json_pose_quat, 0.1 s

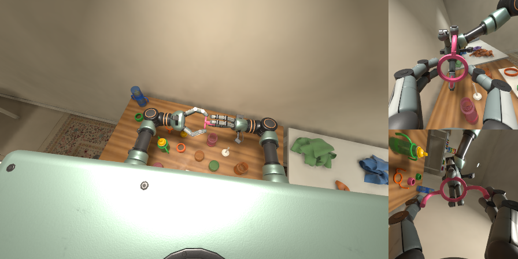R 429 -34 288, 0 100 0, -31 0 95, 112, tips 0 -66 146, 12 67 146, -12 59 148. L 422 2 288, 1 -100 2, -92 -2 -40, 52, tips 0 35 145, 12 -34 146, -12 -35 147. Base. Camera 113 7 874, 42 5 -91, 12 -99 0
{"right": {"position": [0.429, -0.034, 0.288], "rotation": [0.110, -0.110, 0.699, 0.698], "gripper": 0.112, "thumb": [0.000, -0.066, 0.146], "index": [0.012, 0.067, 0.146], "middle": [-0.012, 0.059, 0.148]}, "left": {"position": [0.422, 0.002, 0.288], "rotation": [0.389, 0.388, -0.583, 0.598], "gripper": 0.052, "thumb": [0.000, 0.035, 0.145], "index": [0.012, -0.034, 0.146], "middle": [-0.012, -0.035, 0.147]}, "base": [0.000, 0.000, 0.000]}

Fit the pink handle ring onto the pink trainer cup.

{"right": {"position": [0.428, -0.035, 0.288], "rotation": [0.110, -0.109, 0.699, 0.698], "gripper": 0.117, "thumb": [0.000, -0.069, 0.146], "index": [0.012, 0.070, 0.146], "middle": [-0.012, 0.062, 0.148]}, "left": {"position": [0.422, 0.002, 0.287], "rotation": [0.388, 0.389, -0.583, 0.598], "gripper": 0.038, "thumb": [0.000, 0.021, 0.142], "index": [0.012, -0.024, 0.144], "middle": [-0.012, -0.023, 0.145]}}
